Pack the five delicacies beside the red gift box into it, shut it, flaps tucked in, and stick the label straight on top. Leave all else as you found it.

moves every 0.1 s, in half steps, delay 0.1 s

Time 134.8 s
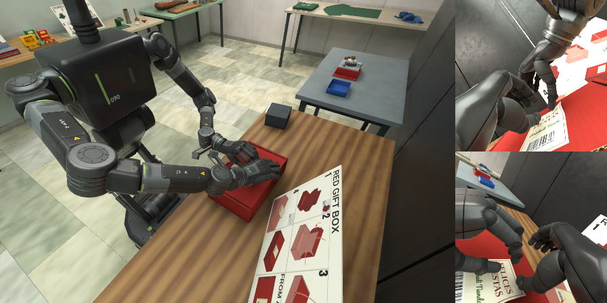C545 R529651366539586534581451531060t516510624i521584625m504584625r488585622l473587609e422592324 L517652374567556451455583533016t515469624i522438625m504438625r488437622l472435609e467647485

L468508526
R498502501 L459506530
R495492504 L457504531t500503501
R491490509 L461502529t500504501
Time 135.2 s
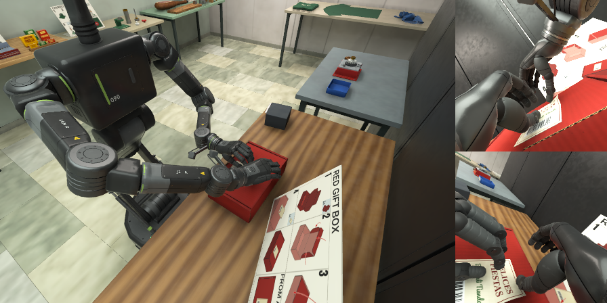C545 R529651366539586534581451531059t515510624i521584625m504584625r488585622l473587609e422592324 L513654377567556451455583533013t515466624i522438625m504438625r488437622l472435609e465648489

R482490515 L462502526t500505501
R482502513t501500500 L473500519t500506501
R485512505t503503501 L484500509t500507502
R491516491t504504500
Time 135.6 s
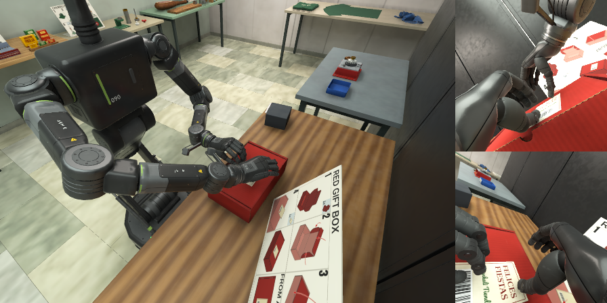C545 R527650369540585534581450531063t511506624i521584625m504584625r488585622l473587609e420592322 L506654382567556451455583533013t515466624i522438625m504438625r488437622l472435609e461648494

R496512482 L498502501t499507502
R498510477t503500500
R498506477 Lt500507501
R498506481t498496501 Lt499508501
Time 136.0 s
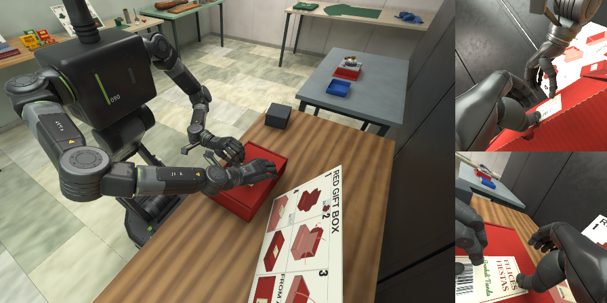C545 R526651366540585534581450531056t518513624i521584625m504584625r488585622l473587609e420593322 L506654383567556451455583533014t515467624i522438625m504438625r488437622l472435609e461649494

Rt497494500
Rt496492500 Lt499509501
Rt494491500
Rt494490500
R498494495500500500500t493486500i500503500m500503500r500504500l500503500 L501492502t498515501i499495500m500495500r500495500l500495500
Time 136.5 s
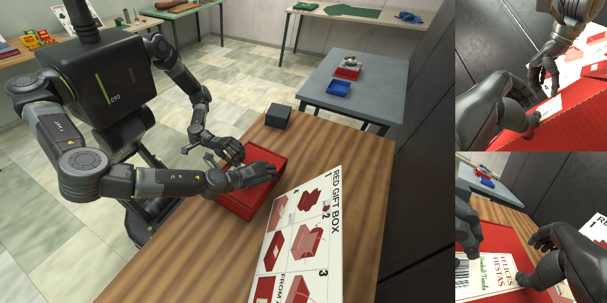C545 R526651364540585534581450531055t518514624i521584625m504584625r488585622l473587609e419593321 L506654383567556451455583533015t516467624i522438625m504438625r488437622l472435609e461649494

R494472492500502500500t493478499i500509500m500509500r500509500l500505498 L505466506501500502500t498522500i499489500m500489500r500490500l500489500e519486509
R479454479501506497500t494476497i500509500m500510500r500509500l500507497 L519448527500502504500t498530499i500485500m500484500r500486500l500487500
R454446462505516496500t497483497r500506500 L539442557497504508500t499531497i500483500m500483500r500482500l501486500
R428450443507526492500t502501500 L560448587496506511500t501515499i500483500m500483500r500482500l501485500
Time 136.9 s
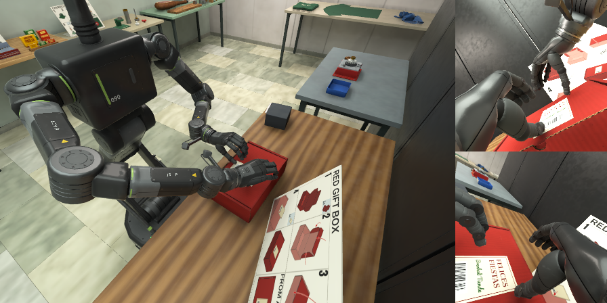C545 R523645361542584533582449527088t511491622i521593625m504594625r488594622l473591608e414588316 L509647387565557450453582533059t514496624i521422625m504422626r488422622l472421610e466644499

R412460433509532491500t503508502 L569454603494508511500t501506500i500483500m500484499r500483500l501485498e539412610
R407466426509532491500t503509502 L573458607495508513500t501499502i500489500m500489500e534398612
R407468422509532491500t502505501 L576462608495508513500l500494498e525388607
R409470425507532492500 L574464605495506513500e514386597
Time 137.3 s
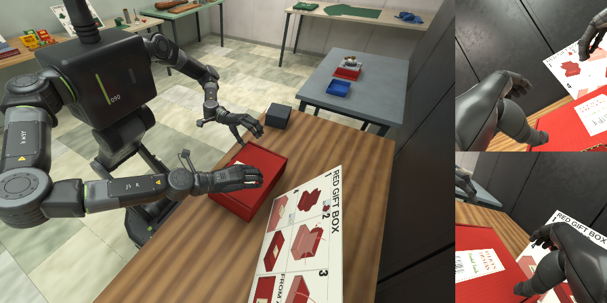C545 R509638349552581529582444509081t514498624i521594625m504595625r488594622l473592608e397592306 L521640404558560445449579533081t515502624i521406625m504407625r488406622l473407608e471631515

R409472425509534491500 L575464606495506513500t500499500
R417474435507530492500e391522484 L568466596495506513500
R434480447506524495500e416510490 L556472578496506511500
R457484465505516496500e447502496 L537480551497504508500
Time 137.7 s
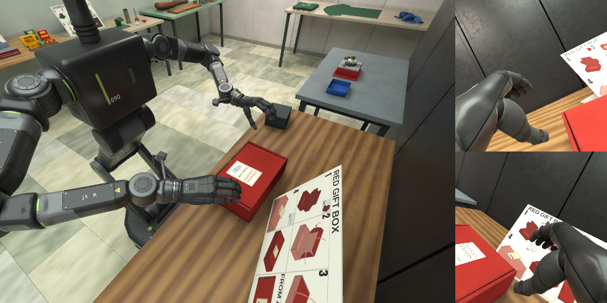C545 R493633335561577521579440489080t515499624i521594625m504595625r488594622l473592608e375598301 L534634423550563441444576533080t515501624i521406625m504406626r488406622l473405607e472610531

R481494482 L518490525
hold
hold
hold
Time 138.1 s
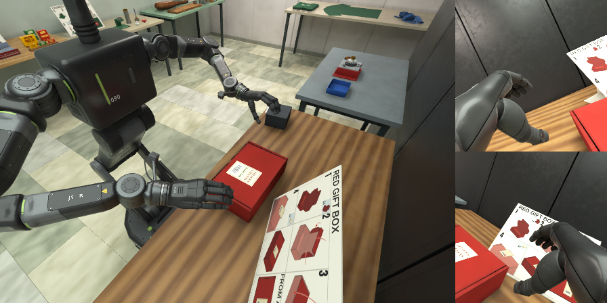C545 R489632332563575519578439484080t515499624i521594625m504595625r488594622l473592608e368598300 L537632428548564440442575533080t515501624i521406625m504406626r488406622l473405607e472603535

hold
hold
L498498501
L496498502
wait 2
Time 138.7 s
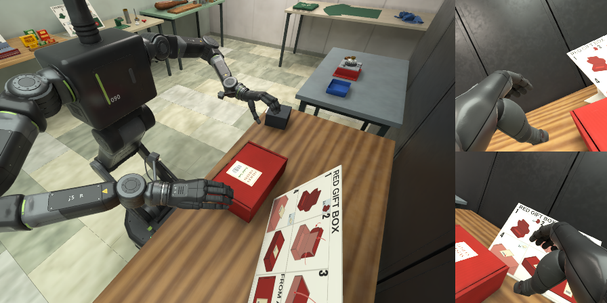C545 R490632332563575519578439484080t515499624i521594625m504595625r488594622l473592608e368598300 L537632428548564440442575533080t515501624i521406625m504406626r488406622l473405607e471603536

hold
hold
hold
hold
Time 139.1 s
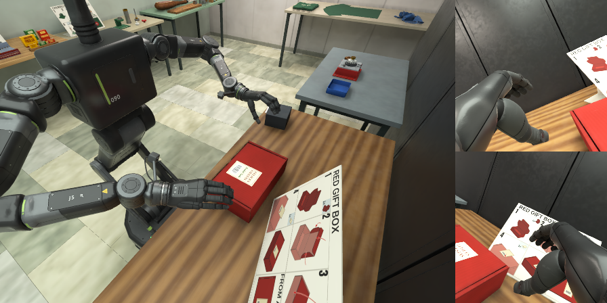C545 R490632332563575519578439485080t515499624i521594625m504595625r488594622l473592608e368598300 L537632428548564440442575533080t515501624i521406625m504406626r488406622l473405607e471603536

hold
hold
hold
hold
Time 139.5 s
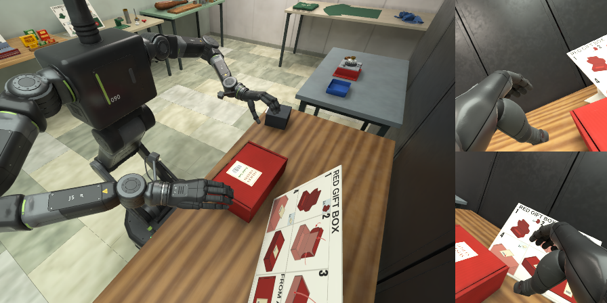C545 R490632332563575519578439485080t515499624i521594625m504595625r488594622l473592608e368598300 L537632428548564440442575533080t515501624i521406625m504406626r488406622l473405607e471603536

done
